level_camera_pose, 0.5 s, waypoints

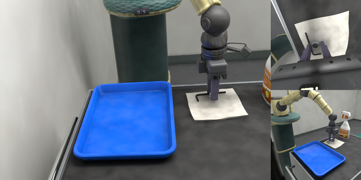R 185 498 808, 0 100 1, 4 1 -100, 33. Camera 1482, -5 50 86, 100 9 0
R546624452500600501504501400033

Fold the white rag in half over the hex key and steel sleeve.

R546623452500600501504501400033
